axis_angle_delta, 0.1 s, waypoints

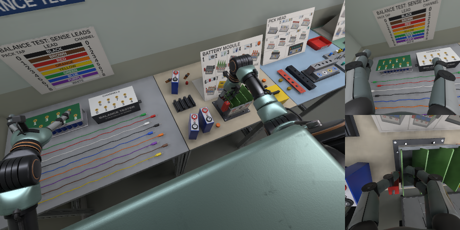R 475 -504 127, -1 -7 -100, 1 -100 7, 13, tips 0 -15 145, 12 14 146, -12 14 146. L 530 281 349, 93 4 -37, -5 -97 -25, 126, tips 0 75 145, 12 -74 147, -12 -74 147. Base. Camera 115 -27 801, 47 -20 -86, -39 -92 0

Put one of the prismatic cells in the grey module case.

right position: 0.0 0.0 1.0; rotation: 0.56 -0.82 -0.12 0.2; gripper: 1.2; thumb: 0.0 0.0 0.0; index: 0.0 0.0 0.0; middle: 0.0 0.0 0.0
left position: 0.0 0.0 0.0; rotation: 0.18 0.97 0.18 0.4
base: 0.0 0.1 0.0
